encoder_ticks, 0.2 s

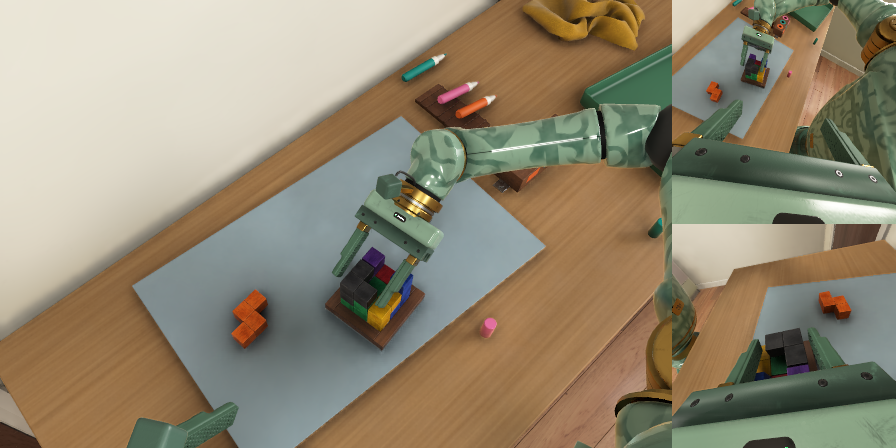R joints 75 77 -86 104 -51 60 -107, 443 -253 98, 8 86 -50, 100 -10 0, 65. L joints 84 29 -39 122 -105 104 -30, 357 20 347, -12 -73 -67, -99 7 11, 110. Torso joints 278. Base. Camera 266 57 848, 30 -42 -86, -83 -55 -2
2907,2923,1064,3234,1470,2733,834,65,3007,2377,1607,3437,858,3233,1707,110,278,0,0,2048

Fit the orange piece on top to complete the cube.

2920,2940,1074,3239,1464,2760,838,65,3007,2377,1607,3438,858,3233,1707,110,278,0,0,2048
